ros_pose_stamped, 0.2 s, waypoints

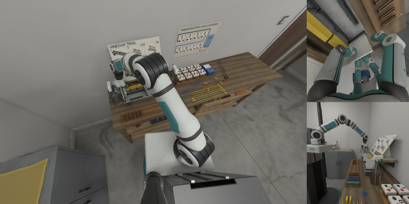R 578 407 197, -2 15 -99, -24 96 15, 20, tips 0 -18 146, 58 -19 146, 10 14 146, -10 14 146, -59 -19 146. Base. Head -5 58. Camera 11 183 891, 52 -5 -85, -9 -100 0
pose: {position: {x: 0.5778, y: 0.4072, z: 0.1971}, orientation: {x: 0.122, y: -0.990, z: -0.074, w: 0.002}}
gripper: {position: 0.0197}
thumb: {thumb_x: 0.0000, thumb_y: -0.0180, thumb_z: 0.1461}
index: {index_x: 0.0582, index_y: -0.0187, index_z: 0.1464}
middle: {middle_x: 0.0104, middle_y: 0.0142, middle_z: 0.1464}
ring: {ring_x: -0.0105, ring_y: 0.0145, ring_z: 0.1464}
little: {little_x: -0.0586, little_y: -0.0187, little_z: 0.1465}
base: {forward: 0.0000, left: 0.0000, turn_left: 0.000}
head: {pan: -0.088, tilt: 1.016}

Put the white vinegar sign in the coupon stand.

pose: {position: {x: 0.5779, y: 0.4065, z: 0.2067}, orientation: {x: 0.122, y: -0.990, z: -0.074, w: 0.002}}
gripper: {position: 0.0202}
thumb: {thumb_x: 0.0000, thumb_y: -0.0182, thumb_z: 0.1462}
index: {index_x: 0.0576, index_y: -0.0185, index_z: 0.1467}
middle: {middle_x: 0.0105, middle_y: 0.0145, middle_z: 0.1465}
ring: {ring_x: -0.0100, ring_y: 0.0141, ring_z: 0.1464}
little: {little_x: -0.0580, little_y: -0.0188, little_z: 0.1466}
